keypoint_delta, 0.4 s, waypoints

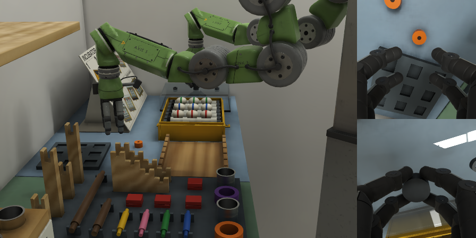R 65 438 1608, 1 100 1, 94 0 -34, 7, tips 19 -11 146, 18 12 146, -18 14 146, -18 -14 146. L -198 430 1119, 0 100 0, 27 0 -96, 35, tips 19 25 147, 18 -26 146, -18 -25 146, -18 25 147. Base. Camera 1363, -1 34 94, 100 2 0

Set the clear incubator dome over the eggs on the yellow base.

R500462497507501497493501502t499510496i500484493m500483493r500517493 L500500500499500504501500495t500500500i500500500m500500500r500500500 B500500500
